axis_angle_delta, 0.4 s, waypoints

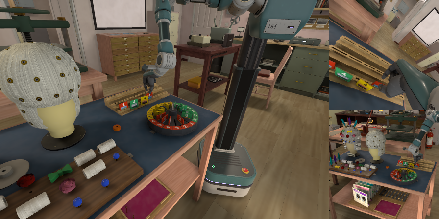R 157 -577 71, -7 -8 -99, -69 -72 11, 6, tips 15 32 124, 16 62 125, 7 43 74, -10 40 66, -21 39 60. Base. Camera 943 -396 414, -86 -9 -50, -13 99 4

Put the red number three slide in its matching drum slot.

position: 0.0 0.0 -1.9; gripper: 0.4; thumb: 0.0 0.3 0.0; index: 0.0 -0.3 0.0; middle: 0.0 0.0 0.0; ring: 0.0 0.0 0.0; little: 0.0 0.0 0.0
base: 0.0 0.0 0.0
